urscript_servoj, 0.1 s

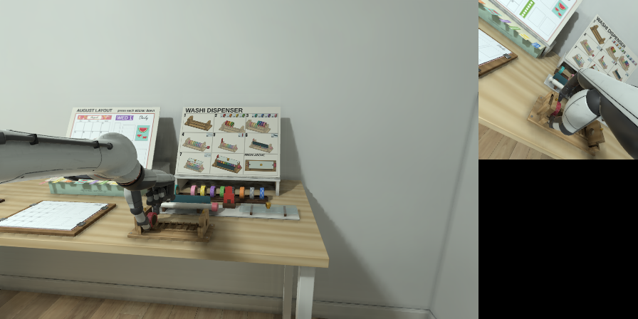R joints -8 -14 118 -15 32 0, 596 81 824, 20 1 -98, 98 7 20, 27, tips 22 33 176, 22 99 178, 9 64 89, -14 61 80, -31 59 72. Torso joints 171. Base. Camera -17 -298 1169, 95 18 -25, 18 -98 -1
servoj([-0.1339, -0.2499, 2.0619, -0.2578, 0.5604, -0.0042])
rq_move(205)
set_thumb([0.022, 0.033, 0.176])
set_index([0.022, 0.099, 0.178])
set_middle([0.009, 0.064, 0.089])
set_ring([-0.014, 0.061, 0.080])
set_little([-0.031, 0.059, 0.072])
set_torso([0.171])
set_base([0.000, 0.000, 0.0000])

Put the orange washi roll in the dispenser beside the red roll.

servoj([-0.1350, -0.2486, 2.0596, -0.2596, 0.5622, -0.0028])
rq_move(202)
set_thumb([0.022, 0.031, 0.176])
set_index([0.022, 0.101, 0.178])
set_middle([0.009, 0.063, 0.096])
set_ring([-0.014, 0.059, 0.086])
set_little([-0.030, 0.057, 0.077])
